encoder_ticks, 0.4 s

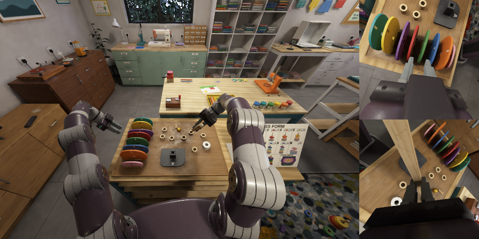R joints 17 14 49 55 -143 -80 -168, 495 -172 248, -4 61 -79, 67 60 44, 15. L joints 24 68 -8 46 -150 -88 62, 592 305 197, -1 -55 -84, -100 0 1, 30. Torso joints 642. Base. Camera 37 0 783, 71 -11 -70, -14 -99 1
2237,2207,2605,2669,416,1140,137,15,2318,2816,1961,2576,336,1042,2749,30,642,0,0,2048

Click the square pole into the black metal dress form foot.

2219,2228,2594,2653,413,1143,159,0,2324,2866,1947,2515,338,1011,2760,30,642,2,9,1968
